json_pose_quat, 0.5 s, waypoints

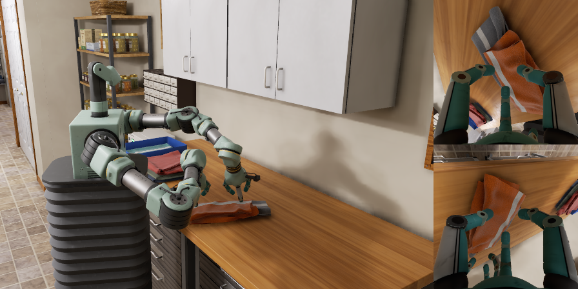R 387 -78 108, 9 54 -84, 10 83 55, 50, tips 0 -33 146, 29 17 146, -29 17 146. L 567 -76 112, 25 40 -88, -1 -91 -42, 45, tips 0 31 146, 26 -15 146, -26 -16 146. Base. Camera 243 -1589 765, 14 95 -28, 99 -15 1
{"right": {"position": [0.387, -0.078, 0.108], "rotation": [0.028, 0.059, 0.956, 0.285], "gripper": 0.050, "thumb": [0.000, -0.033, 0.146], "index": [0.029, 0.017, 0.146], "middle": [-0.029, 0.017, 0.146]}, "left": {"position": [0.567, -0.076, 0.112], "rotation": [0.213, -0.969, 0.034, -0.122], "gripper": 0.045, "thumb": [0.000, 0.031, 0.146], "index": [0.026, -0.015, 0.146], "middle": [-0.026, -0.016, 0.146]}, "base": [0.000, 0.000, 0.000]}

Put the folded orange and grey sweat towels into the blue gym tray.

{"right": {"position": [0.394, -0.067, 0.109], "rotation": [0.027, 0.059, 0.965, 0.254], "gripper": 0.084, "thumb": [0.000, -0.053, 0.146], "index": [0.045, 0.026, 0.146], "middle": [-0.045, 0.026, 0.146]}, "left": {"position": [0.570, -0.065, 0.113], "rotation": [0.191, -0.975, 0.037, -0.111], "gripper": 0.080, "thumb": [0.000, 0.052, 0.146], "index": [0.045, -0.026, 0.146], "middle": [-0.045, -0.026, 0.146]}}
